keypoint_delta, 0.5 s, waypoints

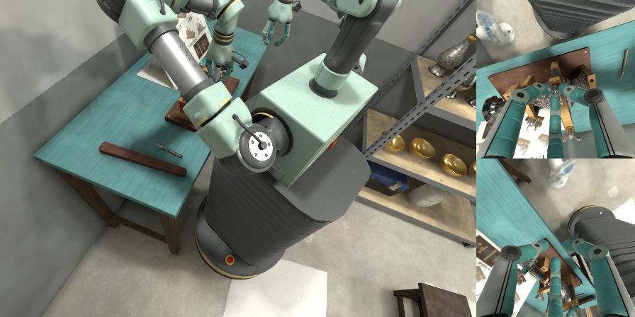R 231 492 913, 0 100 0, 10 0 -100, 28, tips 0 -22 147, 19 11 147, -19 11 147. L 25 537 673, 0 100 1, -10 1 -100, 10, tips 0 14 146, 11 -7 146, -10 -7 146. Base. Camera 1522, 15 83 54, 98 -18 0

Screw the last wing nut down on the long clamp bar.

R500500500500500500500500500t500500499i499499500m500500500 L501476500499501492500501505t500504500i504498500m497498500 B500500500
